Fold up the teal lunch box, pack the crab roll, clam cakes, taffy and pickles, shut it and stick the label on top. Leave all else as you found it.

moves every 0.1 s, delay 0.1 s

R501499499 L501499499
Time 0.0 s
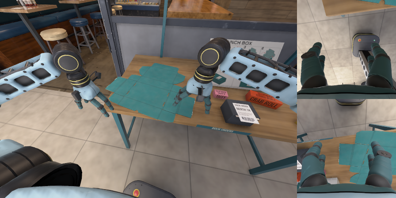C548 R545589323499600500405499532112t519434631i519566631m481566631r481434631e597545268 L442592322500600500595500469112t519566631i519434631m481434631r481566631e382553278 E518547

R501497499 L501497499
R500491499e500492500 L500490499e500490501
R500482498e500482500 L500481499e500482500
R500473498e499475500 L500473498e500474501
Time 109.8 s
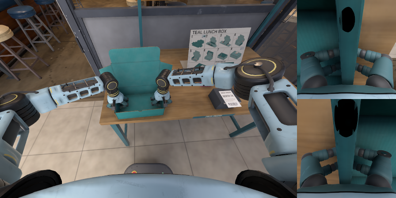C555 R518644341500600500401500487006t519488607i519510607m481510607r481487607e573553301 L454644336500600500400500490008t519513607i519488607m481489607r481513607e399571286 E500554

R501482499t500486503i500517502m500517503r500485504 L500482499t500512503i500487503m500486503r500512503
R501470498i500514503m500513504r500490504 L500470498
R500461498t500495503i500507503 L501461498i500494502e496483502
R500458499 L500457499
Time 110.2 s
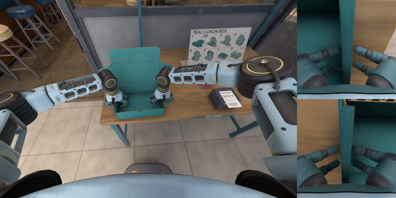C555 R518639341500600500401500487033t519475609i519525609m481524609r481475610e574550300 L454639336500600500401500490032t519525610i519477610m481477610r481524610e398569285 E500554

R500460499t500499501e505480497 L500460500
R501473499e502485498 L500473500
L501486499
hold
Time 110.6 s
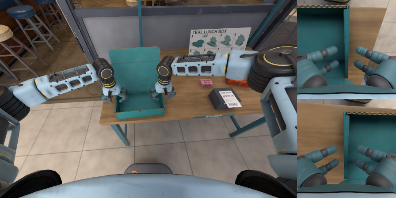C555 R518626341500600500401500487037t519474611i519526611m481526610r481474611e577543300 L454626336500600500401500490036t519526610i519474610m481474610r481526610e396563285 E500554

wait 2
R500499499
hold
L500500498
hold
L500500498
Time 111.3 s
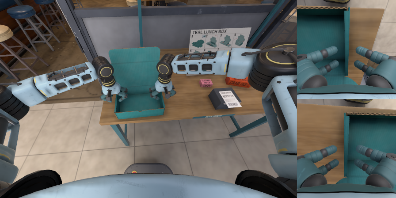C555 R518625341500600500401500487037t519474611i519527611m481526610r481474611e577543299 L454625336500600500400500490036t519526610i519474610m481474610r481526610e396563285 E500554

L500500498
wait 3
Lt500502503i500498503m500498503r500502503
Lt500511512i500489512m500489512r500511512
Lt500524519i500475519m500475519r500525519
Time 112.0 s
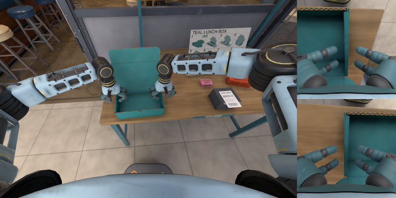C555 R518625341500600500401500487037t519474611i519527611m481526610r481474611e577543299 L454625335500600500401500490038t519527612i519473612m481473612r481527612e396563285 E500554

Lt500531517i500467517m500467517r500533517
Lt500525509i500471510m500471510r500529510
hold
Lt500508499i500491500m500491500r500509500
